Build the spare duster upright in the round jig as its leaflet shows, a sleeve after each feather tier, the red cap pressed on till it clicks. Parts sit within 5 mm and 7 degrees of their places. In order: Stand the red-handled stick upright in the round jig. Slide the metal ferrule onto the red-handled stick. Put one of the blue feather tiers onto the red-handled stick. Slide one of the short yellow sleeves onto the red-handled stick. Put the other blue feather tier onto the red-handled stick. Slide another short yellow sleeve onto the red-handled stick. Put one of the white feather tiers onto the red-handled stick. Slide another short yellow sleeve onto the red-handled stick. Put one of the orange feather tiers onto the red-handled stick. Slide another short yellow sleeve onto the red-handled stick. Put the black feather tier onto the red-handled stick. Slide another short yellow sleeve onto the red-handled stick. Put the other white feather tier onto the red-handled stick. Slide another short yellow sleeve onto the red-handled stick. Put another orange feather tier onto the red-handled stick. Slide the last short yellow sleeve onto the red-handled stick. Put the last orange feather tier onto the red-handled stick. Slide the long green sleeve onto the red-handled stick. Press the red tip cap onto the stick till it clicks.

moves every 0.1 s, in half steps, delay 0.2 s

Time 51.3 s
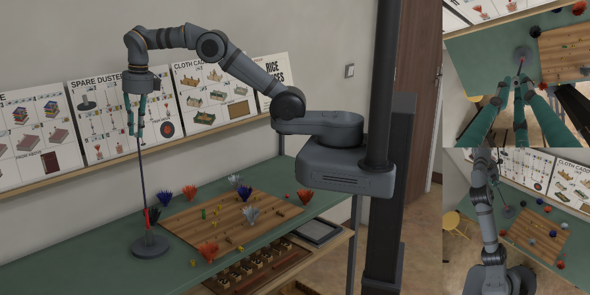C520 R424606592487599500531504595021e491538580

R500526500494504499500
R498536501490506500500
R500542503481510502500
R501546502474512505500
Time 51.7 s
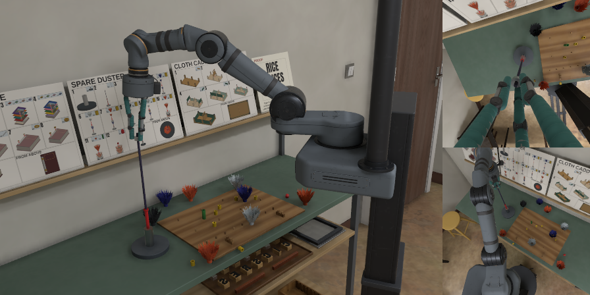C520 R424611592488599496533508594021e490539582

R501548504471516508500
R502546503471518508500
R501546502471518508500
R501550502471516508497
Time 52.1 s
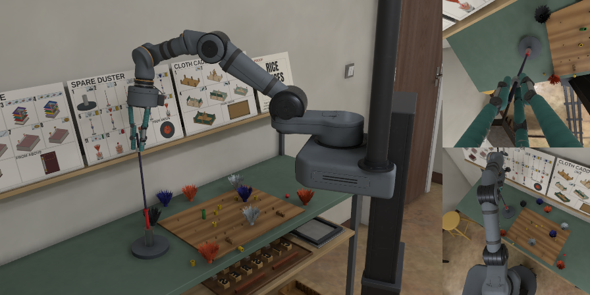C520 R424621593482596478543528586022e492540590

R500556503475514507500
R498560504481512505500
R501566502490508503500
R502570499
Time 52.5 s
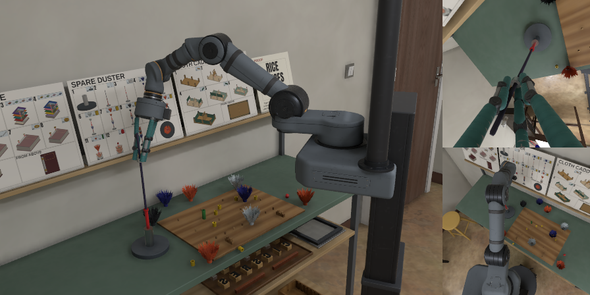C520 R424632593475590463549545575023e492544598

R500574497500500500500
R500576500502500499500e481538512
R498576501503500498500e483540511
R500572503e482542506
